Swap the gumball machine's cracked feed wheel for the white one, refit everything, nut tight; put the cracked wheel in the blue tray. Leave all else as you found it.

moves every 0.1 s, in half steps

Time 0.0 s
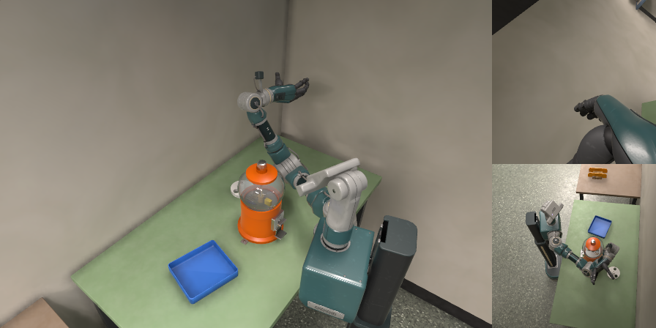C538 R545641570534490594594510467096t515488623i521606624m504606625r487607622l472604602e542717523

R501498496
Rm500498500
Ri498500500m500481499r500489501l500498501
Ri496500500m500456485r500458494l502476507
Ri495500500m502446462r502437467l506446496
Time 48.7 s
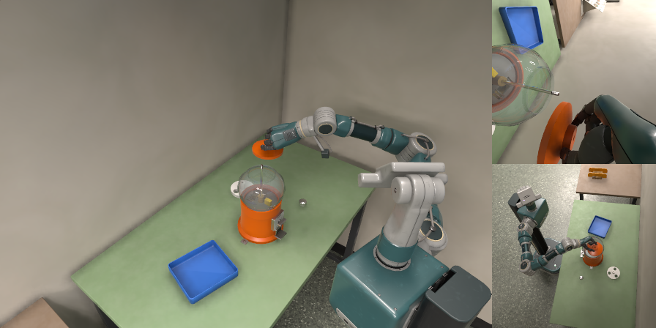C538 R521674509455559568416500445021t515522624i515571625m506545563r490543556l478541551e639667481

R535546593502530500500
R530552588502530500500
R527566578500530500500
R523576567500530500500
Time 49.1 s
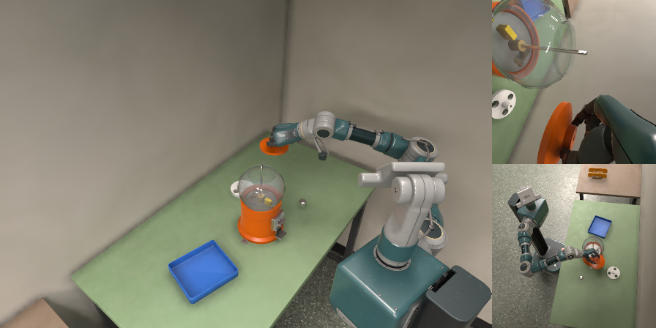C538 R528686528471559575407500464021t515522624i515571625m506545563r490543556l478541551e641672481

R521590557500530500500
R517598548502528502500e498530502
R514604544502528502500
R514604544502530500500
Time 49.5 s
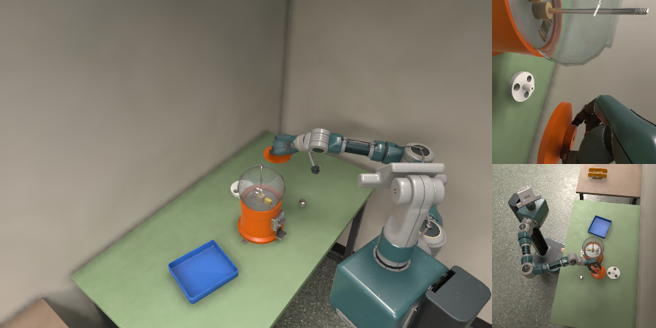C538 R533706540487559580401500484021t515522624i515571625m506545563r490543556l478541551e641678482

R512604544500530500500
R511602543500528500500
R510596535502524500500
R508588527502520500500
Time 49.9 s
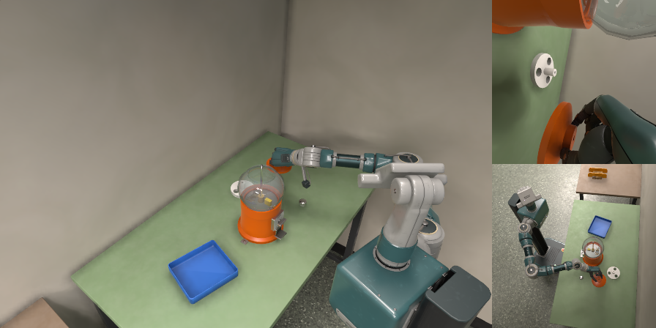C538 R536727549503559581400500504021t515522624i515571625m506545563r490543556l478541551e636689483

R505580515502512500500
R504572507500506502500
R500564500
R500562498e489528496
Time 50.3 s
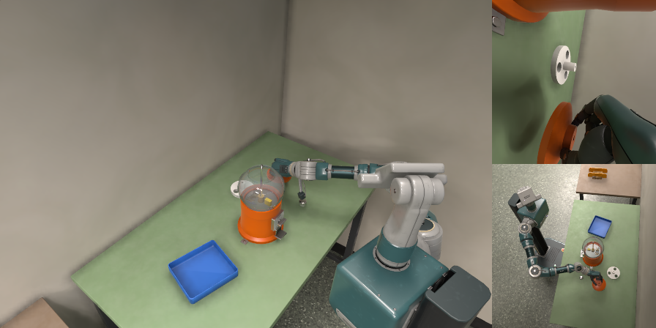C538 R537743552508559580400500510021t515522624i515571625m506545563r490543556l478541551e633697482

R499556496
R499550496
R499540496
R499528496
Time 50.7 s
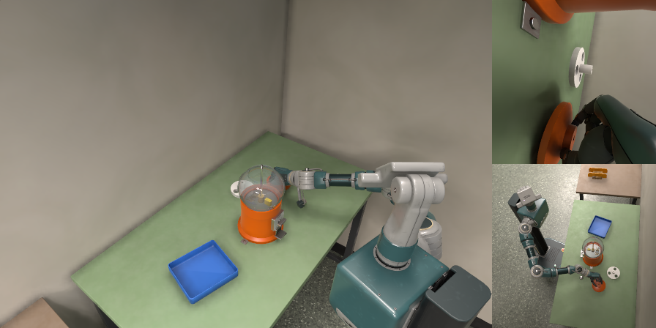C538 R537754552508559580400500510021t515522624i515571625m506545563r490543556l478541551e631702482

R499516496
R500510498t500512498i501488498
R500502498t500504499i500496499
Rt500499500i500501500
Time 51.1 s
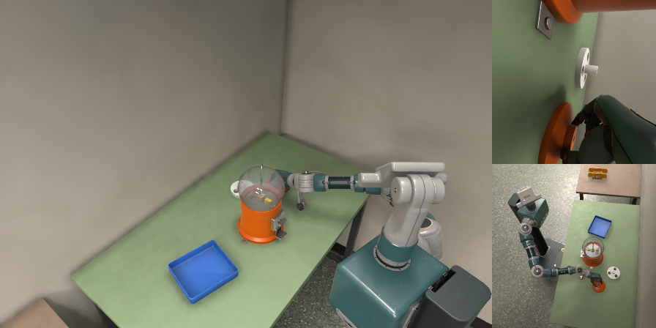C538 R537756552508559581400500510022t515522624i515572625m506545563r490543556l478541551e631704481

R499498496500502500500
Rt501498500i501501500
Rt500498500i500502500
Rt500494500i500506500m500500502r500499501l500499501
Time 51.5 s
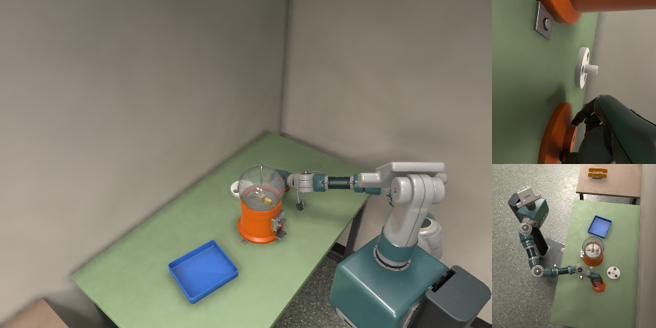C538 R537756552508559580401500510025t515519624i515574626m506545563r490543556l478541551e631704481

Rt500493500i500507500m500499506r500499502l501498503
Rm500500506r500498506l501498505
Rm500500506r500499504
Rm500500505
